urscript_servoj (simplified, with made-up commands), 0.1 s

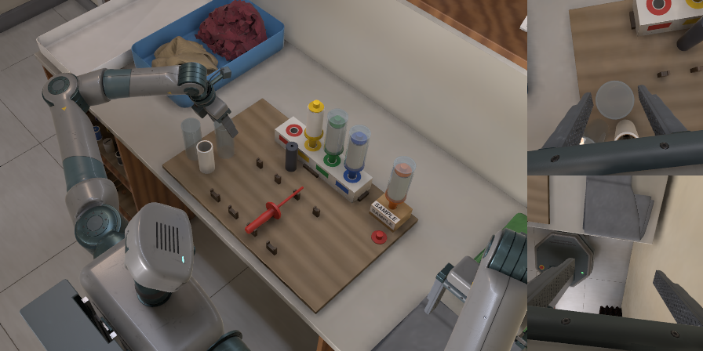R joints 5 133 23 92 -42 109 -162, 379 -467 478, 0 0 -100, 0 -100 0, 128. L joints 103 73 -91 118 -96 84 -134, 569 423 141, 35 0 -94, 0 -100 0, 74. Torso joints 583. Base. Camera -145 -536 1461, 41 45 -80, 74 -67 0
right: servoj([0.0836, 2.3296, 0.3936, 1.6054, -0.7369, 1.9075, -2.8304])
right: rq_move(0)
left: servoj([1.7989, 1.2726, -1.5914, 2.0656, -1.6732, 1.4656, -2.3407])
left: rq_move(108)
set_torso([0.583])
set_base([0.000, 0.000, 0.0000])

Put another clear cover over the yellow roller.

left: servoj([1.7826, 1.2764, -1.5958, 2.0716, -1.6878, 1.4496, -2.3362])
set_base([0.000, 0.000, -0.0003])
